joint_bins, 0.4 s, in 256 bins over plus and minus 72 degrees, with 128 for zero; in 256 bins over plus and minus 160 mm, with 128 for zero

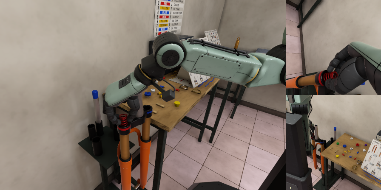R joints -30 -1 104 -13 -66 -5, 522 205 312, 11 -25 -96, 86 51 -3, 18, tips 20 34 149, 31 70 150, 8 73 150, -13 52 67. Torso joints 820. Base. Camera 300 551 622, 35 -80 -48, -91 -42 3

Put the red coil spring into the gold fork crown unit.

128 128 128 128 128 128 37 129 113 132 128 131 129 128 139 133 128 128 128 128 128 128 128
